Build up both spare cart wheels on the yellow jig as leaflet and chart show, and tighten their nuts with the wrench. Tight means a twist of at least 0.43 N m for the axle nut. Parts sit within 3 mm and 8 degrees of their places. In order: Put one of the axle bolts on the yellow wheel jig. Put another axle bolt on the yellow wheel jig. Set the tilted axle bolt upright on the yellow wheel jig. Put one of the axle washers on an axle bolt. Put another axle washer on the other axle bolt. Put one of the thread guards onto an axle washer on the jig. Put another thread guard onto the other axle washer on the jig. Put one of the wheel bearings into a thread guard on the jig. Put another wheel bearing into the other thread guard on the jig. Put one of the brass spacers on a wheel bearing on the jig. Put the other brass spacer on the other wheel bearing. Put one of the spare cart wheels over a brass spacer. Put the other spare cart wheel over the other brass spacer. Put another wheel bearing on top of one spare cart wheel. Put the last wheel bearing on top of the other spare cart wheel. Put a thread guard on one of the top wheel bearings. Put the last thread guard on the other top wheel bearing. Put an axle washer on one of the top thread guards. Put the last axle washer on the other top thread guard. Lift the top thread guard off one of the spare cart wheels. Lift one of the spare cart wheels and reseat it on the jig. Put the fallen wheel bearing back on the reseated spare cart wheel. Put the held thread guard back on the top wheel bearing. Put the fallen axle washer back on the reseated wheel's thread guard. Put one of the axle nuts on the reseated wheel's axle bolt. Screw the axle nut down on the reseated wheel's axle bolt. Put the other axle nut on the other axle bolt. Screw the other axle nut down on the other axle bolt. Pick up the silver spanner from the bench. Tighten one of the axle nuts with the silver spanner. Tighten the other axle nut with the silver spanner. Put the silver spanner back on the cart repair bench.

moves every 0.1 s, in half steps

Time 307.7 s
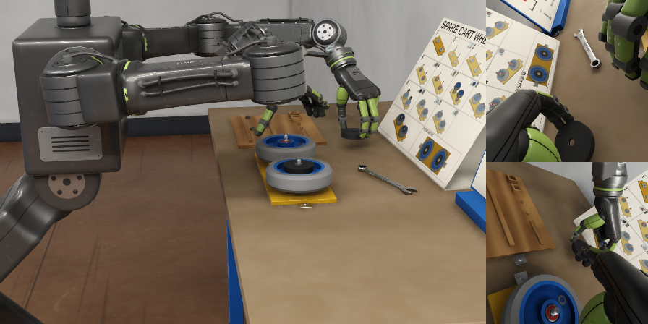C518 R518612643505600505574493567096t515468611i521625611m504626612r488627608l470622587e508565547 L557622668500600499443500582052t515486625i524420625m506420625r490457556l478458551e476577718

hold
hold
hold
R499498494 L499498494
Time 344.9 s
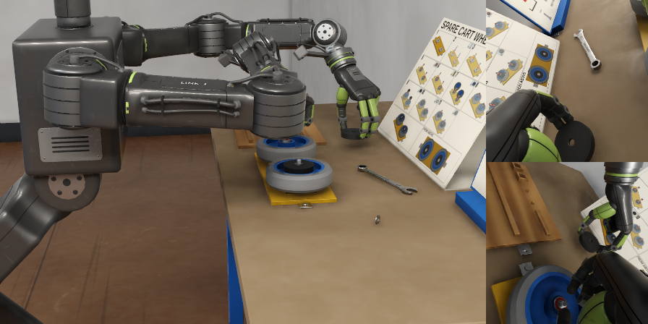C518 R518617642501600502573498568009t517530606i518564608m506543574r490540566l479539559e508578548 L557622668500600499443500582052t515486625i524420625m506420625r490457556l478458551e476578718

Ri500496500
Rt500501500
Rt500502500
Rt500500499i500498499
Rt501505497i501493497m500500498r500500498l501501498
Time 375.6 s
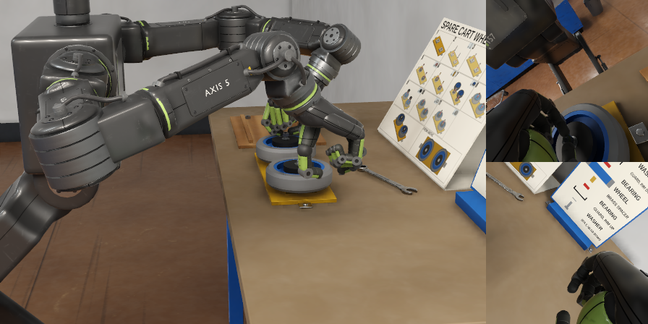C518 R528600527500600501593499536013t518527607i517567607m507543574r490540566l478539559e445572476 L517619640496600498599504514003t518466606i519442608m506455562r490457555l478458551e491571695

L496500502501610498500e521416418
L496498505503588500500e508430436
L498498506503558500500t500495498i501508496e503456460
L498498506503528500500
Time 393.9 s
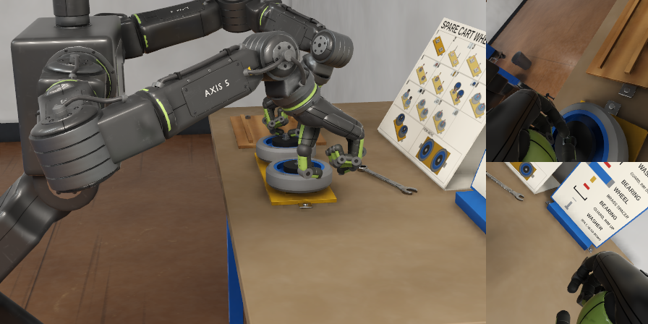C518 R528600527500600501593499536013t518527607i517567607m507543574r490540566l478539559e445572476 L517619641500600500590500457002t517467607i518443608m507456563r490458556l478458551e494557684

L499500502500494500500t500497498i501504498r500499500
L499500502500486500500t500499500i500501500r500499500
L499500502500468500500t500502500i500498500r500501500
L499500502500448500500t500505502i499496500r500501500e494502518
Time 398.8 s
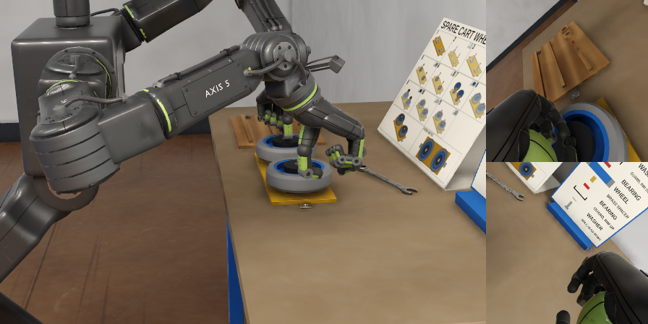C518 R528600527500600501593499536013t518527607i517567607m507543574r490540566l478539559e445572476 L517619642500600500508500400005t517470606i519444608m506457574r490460566l478460559e488537675

L498500503500576500500t500496499i500502498m500500499r500500499l501500499
L499500504500598500500t501494498i501504497m500500497r500500497l501500497e486496552
L500498503498608499500i501505497
L500498503498608499500t500495498i501507497m500500497r500500497l501500497
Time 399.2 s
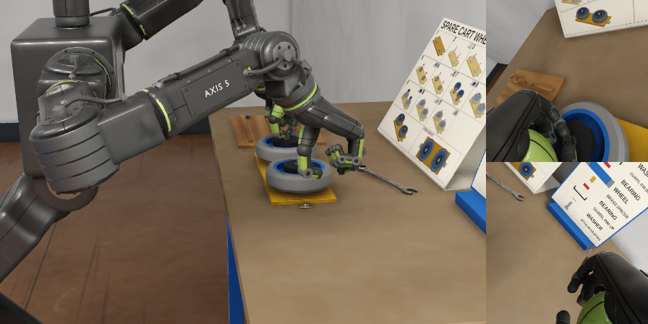C518 R528600527500600501593499536013t518527607i517567607m507543574r490540566l478539559e445572476 L517619642500600499439499421002t518467606i518443608m506457571r490460563l479460557e485535686

L500498503500606500500m500500497r500500497
L502500501500608500500m500500497l500500498e457506587
L502500501500608500500m500500497r500500497l500500498
L499500502500606500500e446522592
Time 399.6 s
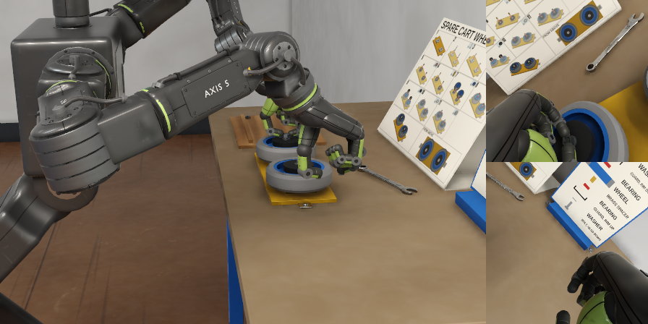C518 R528600527500600501593499536013t518527607i517567607m507543574r490540566l478539559e445572476 L518619642499600500400499490002t517467606i518443608m506457568r490460560l479460554e475537705

L499500502498598499500m500500497r500499497l500499498
L500500500498588499500e456516555
L500500500500578500500m500500497r500499498l500499498
L499500502500566500500
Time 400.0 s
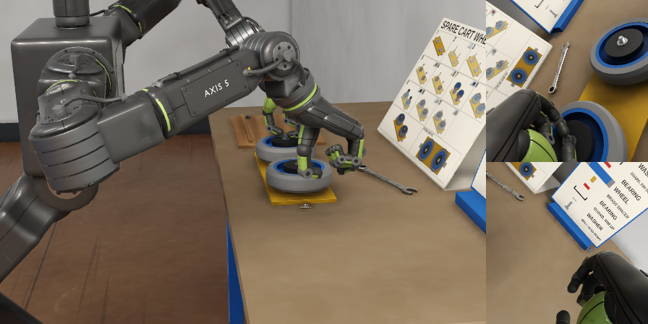C518 R528600527500600501593499536013t518527607i517567607m507543574r490540566l478539559e445572476 L518619642499600500414499552002t517467606i518443608m506457564r490459557l478459552e466540717

L499500502500558500500
L500500500500556500500m500499499r500499499l500499499e497526518
L500500500498558499500e504556525
L499500502498560499500e508580529
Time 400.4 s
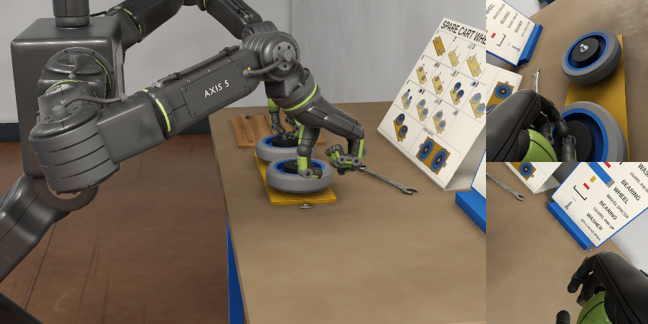C518 R528600527500600501593499536013t518527607i517567607m507543574r490540566l478539559e445572476 L518619641499600500444500583002t517467606i518443609m506456563r490458556l478458551e465546721

L499500502500562500500m500499500r499498499e516584519
L499500502500566500500e524584505
L497500500500580500500e532576491
L497500500500596500500
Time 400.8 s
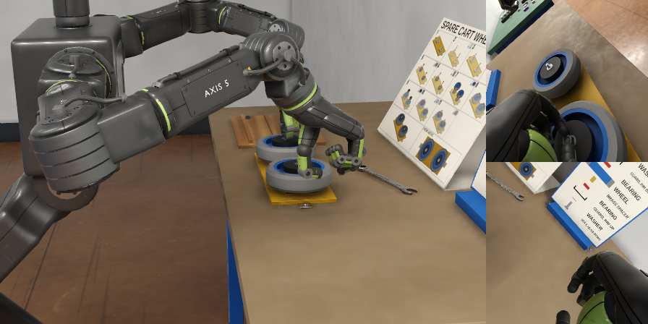C518 R528600527500600501593499535013t518527607i517567607m507543574r490540566l478539559e445572476 L518619641499600500496500600003t517467606i518443608m506455563r490457555l478458551e470563723

L496500499500606500500
L496500499498610499500
L496500499498610499500e561508426
L494500501501610498500
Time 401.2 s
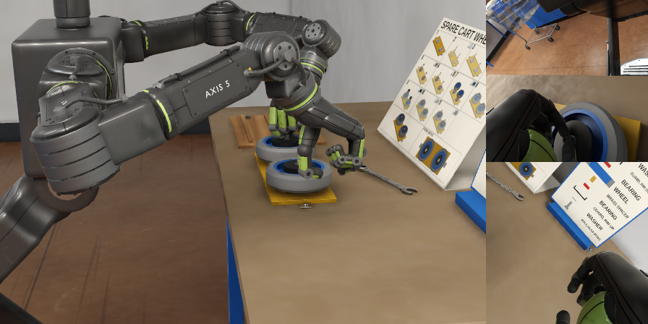C518 R528600527500600501593499536013t518527607i517567607m507543574r490540566l478539559e445573476 L518619641500600499570501571003t517467606i518443609m506455563r490457555l478458551e483569710

L494500501501610498500e550488417
L496500502501608498500
L495500504501610498500e533470423
L495500504501606498500e524440425
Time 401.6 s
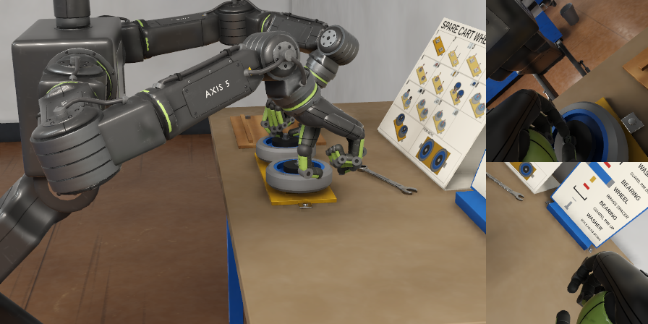C518 R528600527500600501593499536013t518527607i517567607m507543574r490540566l478539559e445573476 L517620640500600499600500497003t517467606i518443608m506455563r490457555l478458551e492566693

L498500503503588500500e513442440
L498498503503566500500
L499498504500536500500
Le500494493
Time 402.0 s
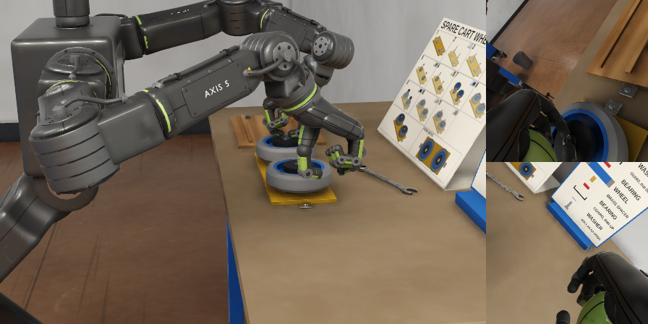C518 R528600526500600501593499536013t518527607i517567607m507543574r490540566l478539559e445572476 L517620641499600500591500458003t517467606i518443608m506455563r490457555l478458551e494559684

L498500503
hold
hold
L499498502500494500500t500497498i501505497
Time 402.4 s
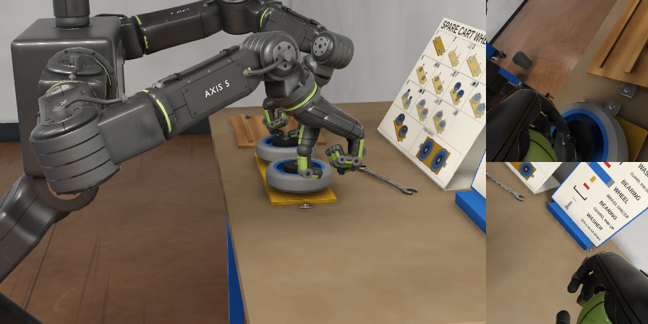C518 R528600526500600501593499536013t518527607i517567607m507543574r490540566l478539559e445573476 L517620641500600500591500458003t517467606i518443608m506455563r490457555l478458551e494558684

L499498502500486500500t500499499i500502499
L499500502500470500500t500501500i500499500
L499500502500450500500t500504501i499497500
L499498502498424499500t500505501i499496500e489504537
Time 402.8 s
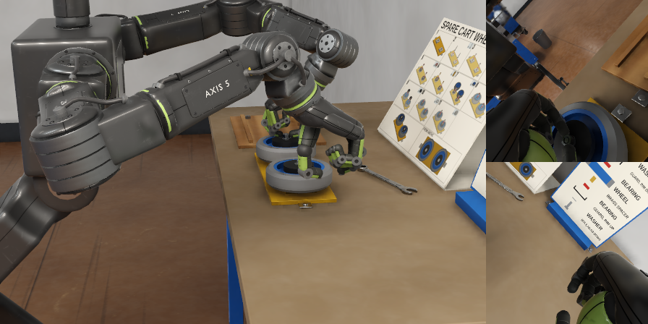C518 R528600527500600501593499536013t518527607i517567607m507543574r490540566l478539559e445572476 L517620641500600500599500487006t517469607i518441609m506455563r490457555l478458551e493559687

L499498502498402499500t500504500
L500498503500392500500t501499499i500496499m500501504r500501502l500501501e468496569
L500498503500390500500i500498499m500502507r500502506l501502505
L500496500500392500500t500498500m500502507r500501504l500502504e455492576
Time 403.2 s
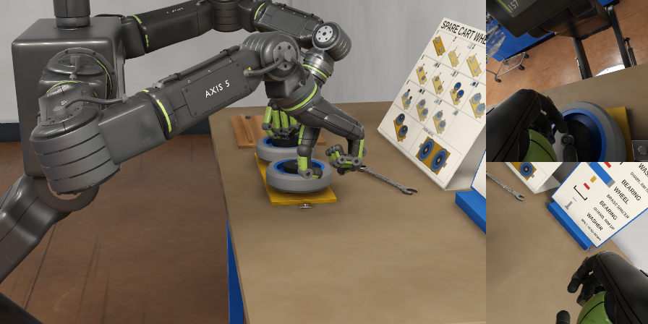C518 R528600527500600501593499536013t518527607i517567607m507543574r490540566l478539559e445573476 L518620641500600501578500563008t518470606i518437608m506457568r490458559l478460554e487559701

L500498500498392499500m500500506r500503504l501502504
L500498503498392499500m500500504r500502504l501502503e440480573
L499498504498392499500l501501503
L499498504498394499500m500500502e438452546
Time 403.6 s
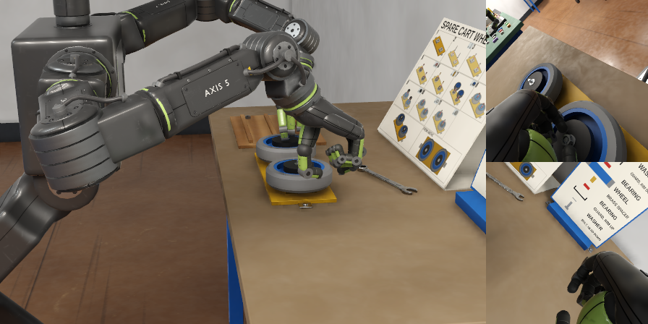C518 R528600527500600501593499536013t518527607i517567607m507543574r490540566l478539559e445572476 L518620641499600500508500600008t517469607i518437608m506457573r490460564l479462558e474555716

L498498503498402499500r500500502l500500501
L499496502498422499500l500500501
L497496500498448499500l500499501
L499498502500460500500r500499501
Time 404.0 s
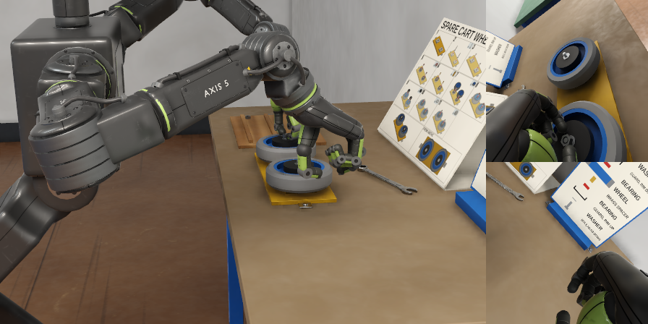C518 R528600527500600501593499536013t518527607i517567607m507543574r490540566l478539559e445572476 L518620641500600500457500590008t517469607i518437608m506457574r490460565l478461559e466543719

L499498502500464500500e492434464
L499498502500464500500l501500501
L498498503502464501500e494442458
L498498503502464501500e495470476
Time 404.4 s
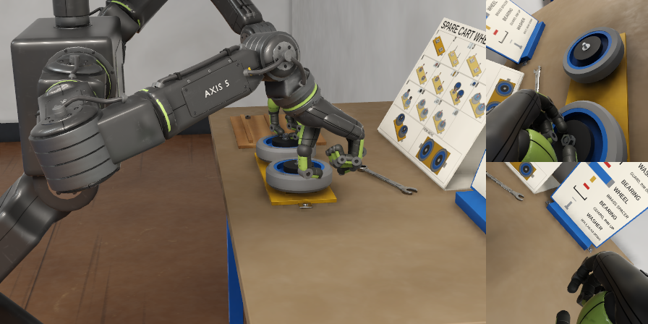C518 R528600526500600501593499536013t518527607i517567607m507543574r490540566l478539559e445572476 L518620642499600501434499575008t517469607i518437608m506457574r490460566l479461560e464529710

L498498503500464500500e497486488
L498498503500464500500e500498500
L499498504500464500500e503516512
L500498503498464499500e506530522
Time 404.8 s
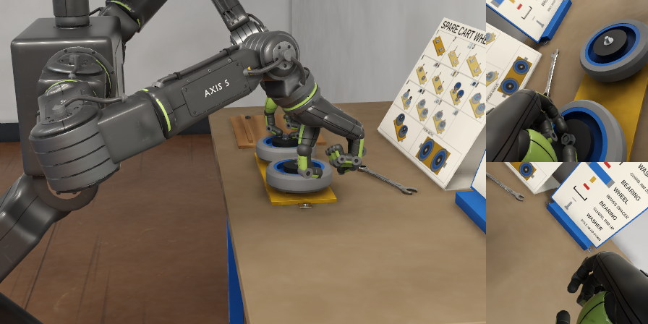C518 R528600527500600501593499536013t518527607i517567607m507543574r490540566l478539559e445572476 L518620642499600500417499555008t517469607i518437608m506457574r490460566l479461560e464529710

L500498503498464499500e510536520
L499498504500448500500e520542513
L496500505500422500500
L498498503501402498500e554520458
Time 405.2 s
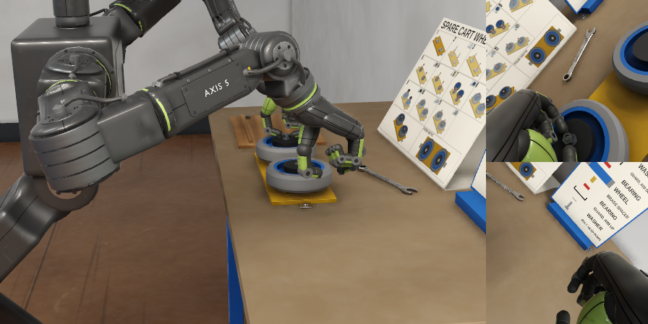C518 R528600527500600501593499536013t518527607i517567607m507543574r490540566l478539559e445572476 L518620643500600500401500511008t517469607i518437608m506457574r490460566l479461560e469536712

L498498503501394498500
L498500503500392500500
L496498502502390501500e554490405
L494498501502390501500
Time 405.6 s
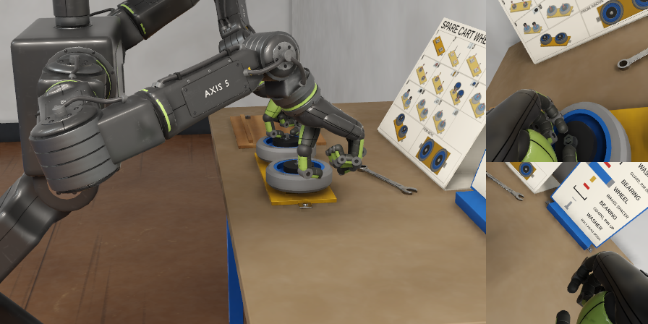C518 R528600526500600501593499536013t518527607i517567607m507543574r490540566l478539559e445572476 L518619643500600500424500435008t517469607i518437608m506457574r490460566l479461560e481537696

L494500501502392501500e538504416
L496500502500392500500
L496500502500390500500e526514439
L496500499499400502500t501499499e519510449
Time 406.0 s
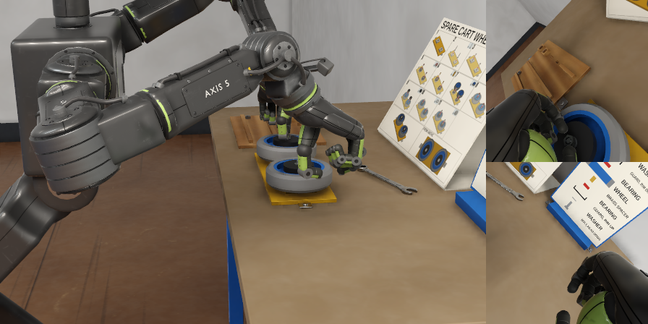C518 R528600526500600501593499536013t518527607i517567607m507543574r490540566l478539559e445572476 L517620643501600500495500400008t517470607i518437608m506457574r490460566l479461560e488539681

L496500499499422502500e511504463
L497498500500450500500e503492470
L497498500500478500500
hold
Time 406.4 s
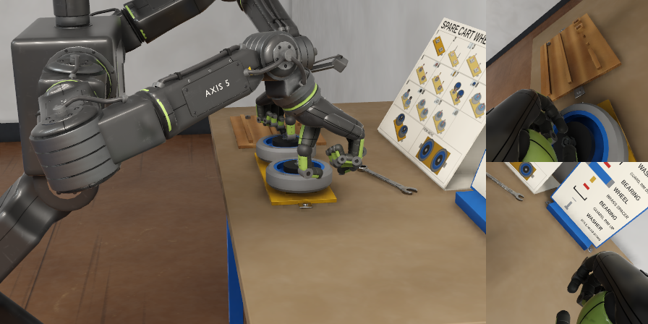C518 R528600527500600501593499536013t518527607i517567607m507543574r490540566l478539559e445572476 L517620642500600501526501403008t518469606i518437608m506457574r490460566l479461560e489538675

hold
hold
L500498500t500500501i501505500
L498498499
L497498498500506500500i500505500
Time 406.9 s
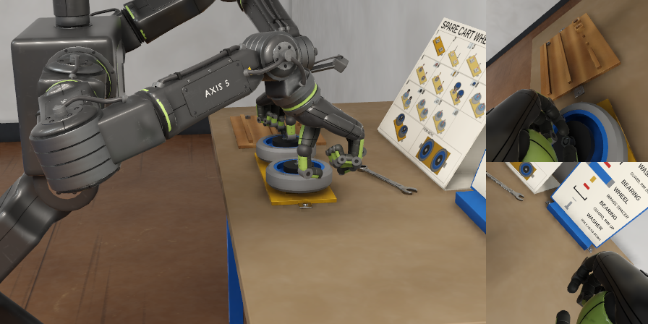C518 R528600527500600501593499536013t518527607i517567607m507543574r490540566l478539559e445572476 L517620642500600501525501403006t518469607i519441608m506457574r490460566l479461560e489538675

L497498500500514500500i500505500
L498498503498532499500i500505500
L498498503498552499500t500498499i501501499l500500499
L500498503500576500500t500495497i501502497m500500498r500500498l500500498e484480521
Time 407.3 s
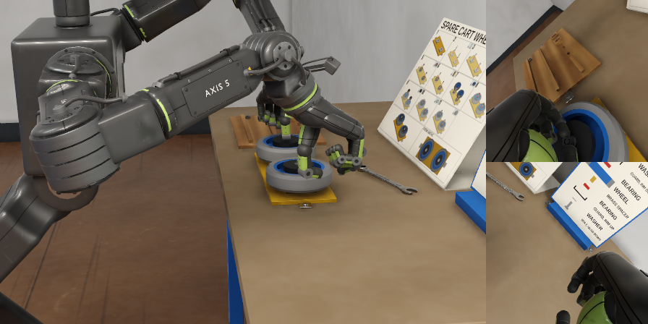C518 R528600527500600501593499536013t518527607i517567607m507543574r490540566l478539559e445572476 L517620642500600500494500400004t518469607i519443608m506457574r490460566l479461559e488537677

L500500503500596500500t500493496i501504496m500500497r500500497l501500497e485494546
L500498503500606500500t500495498m500500497r500500497
L500498503500608500500t500495498i501507497m500500497r500500497l501500497
L500498503500608500500m500500497r500500497
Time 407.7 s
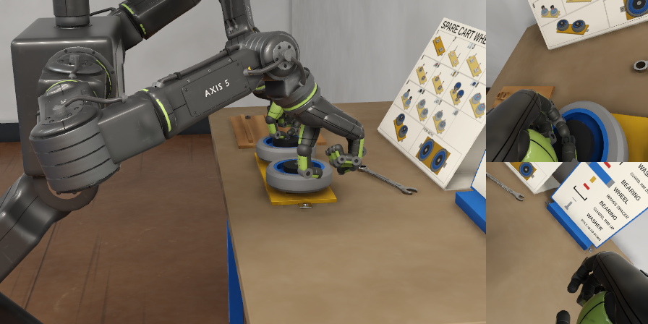C518 R528600527500600501593499536013t518527607i517567607m507543574r490540566l478539559e445572476 L517620642500600500424500434002t518467606i519443607m506457570r490460562l479461556e483535689

L500498503498608499500m500500497r500500497l500500498
L502498501498608499500m500500497r500500497l500500498e448514596
L500498500500606500500
L500498500500598500500m500500497r500499497l500499498e447518573
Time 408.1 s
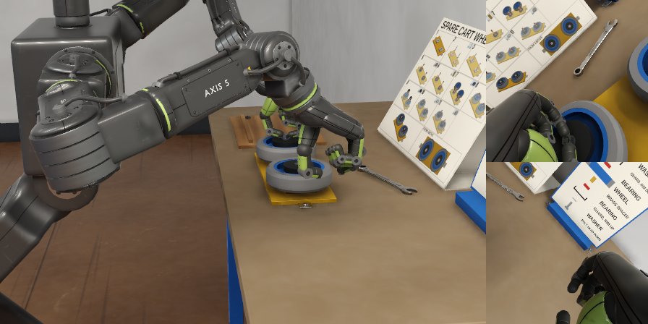C518 R528600527500600501593499536013t518527607i517567607m507543574r490540566l478539559e445572476 L518620642499600500400499509002t518467606i519443608m506457567r490460559l479461553e473538709

L499498502498590499500
L499500502498580499500
L499500502500566500500m500499498r500499499l500499499e480498517
L500498500500558500500
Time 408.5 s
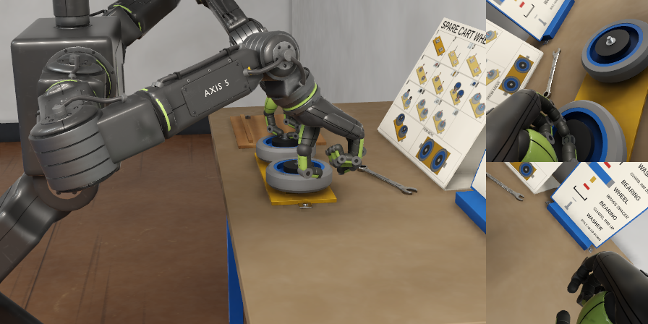C518 R528600527500600501593499536013t518527607i517567607m507543574r490540566l478539559e445572476 L518620642499600500420499561002t518466606i519443608m506456564r490459557l478459552e465540718

L500498500500554500500e496520515
L500498500498554499500m500499499r499499499l500499499e501556528
L499500502498560499500e507578530
L499500502501562498500e514584521
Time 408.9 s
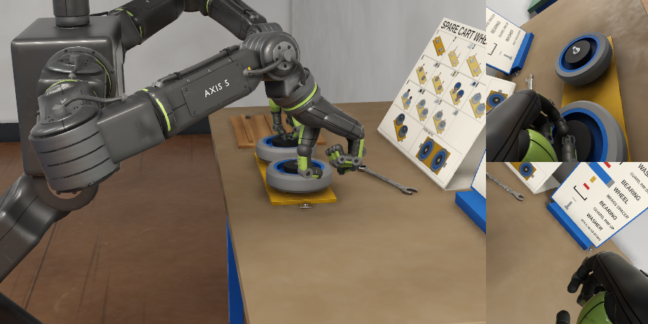C518 R528600527500600501593499536013t518527607i517567607m507543574r490540566l478539559e445572476 L518620641499600500453500588003t518466606i519443608m506455563r490458556l478458551e465550722

L497498500501566498500e521584508
L497498500500578500500e530578493
L497500500500594500500
L496500499498606499500
